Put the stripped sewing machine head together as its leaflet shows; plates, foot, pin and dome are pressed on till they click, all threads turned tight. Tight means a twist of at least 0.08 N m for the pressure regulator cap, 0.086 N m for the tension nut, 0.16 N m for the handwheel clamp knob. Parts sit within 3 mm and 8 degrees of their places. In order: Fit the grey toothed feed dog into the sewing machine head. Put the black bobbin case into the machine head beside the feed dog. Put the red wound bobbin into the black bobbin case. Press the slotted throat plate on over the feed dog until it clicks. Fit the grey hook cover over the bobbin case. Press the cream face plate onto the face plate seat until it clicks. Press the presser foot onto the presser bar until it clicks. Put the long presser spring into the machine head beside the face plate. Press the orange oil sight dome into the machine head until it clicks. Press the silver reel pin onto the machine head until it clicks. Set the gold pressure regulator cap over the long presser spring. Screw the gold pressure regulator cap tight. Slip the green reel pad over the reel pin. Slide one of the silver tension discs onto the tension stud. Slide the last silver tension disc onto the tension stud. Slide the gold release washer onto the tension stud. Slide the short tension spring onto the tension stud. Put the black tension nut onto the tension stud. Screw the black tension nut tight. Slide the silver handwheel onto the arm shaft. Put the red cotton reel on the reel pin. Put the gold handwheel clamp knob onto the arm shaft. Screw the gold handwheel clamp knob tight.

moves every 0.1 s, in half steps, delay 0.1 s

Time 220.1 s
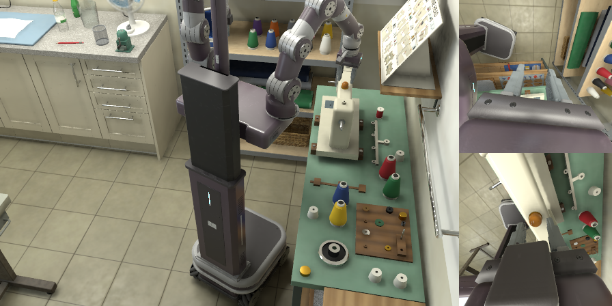C543 R615780662501600500588499452044e571679627 L485756715504599513538487592044e461668649

R498494463501532501500
R499500462500536500500
R498500460500536500500
R496500462500536500500
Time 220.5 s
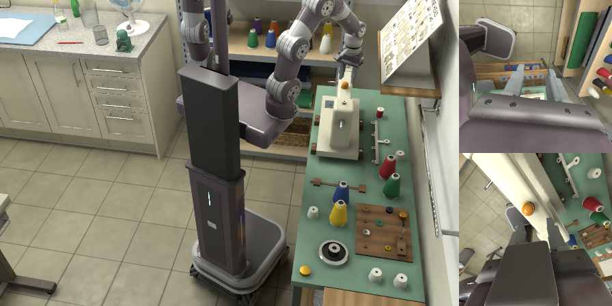C543 R615778655500600500576500435044e570677624 L485756715504599513538487592044e461668649

R496500462500536500500
R496500462501536499500
R496500462501536499500
R496500462500536500500
